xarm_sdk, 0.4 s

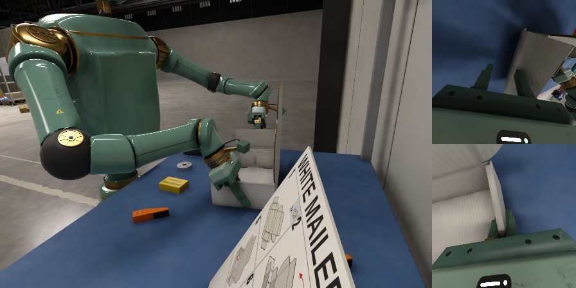R 533 -128 24, 51 3 -86, 7 -100 1, 9. L 499 204 71, 4 -57 -82, 6 -82 57, 47. Base. Camera 677 -672 377, -35 88 -33, 93 35 -6
right.set_servo_cartesian([533.1, -128.1, 23.8, 179.5, -30.9, 4.0])
right.set_gripper_position(68)
left.set_servo_cartesian([499.4, 203.7, 70.9, 145.1, 0.1, 4.3])
left.set_gripper_position(367)
base.move(0.0, 0.0, 0.0)

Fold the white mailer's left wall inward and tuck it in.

right.set_servo_cartesian([533.5, -126.5, 21.7, 179.8, -32.1, 4.2])
right.set_gripper_position(0)
left.set_servo_cartesian([502.7, 164.2, 84.1, 145.1, 0.6, 4.3])
left.set_gripper_position(398)
base.move(-0.1, 0.0, 0.0)
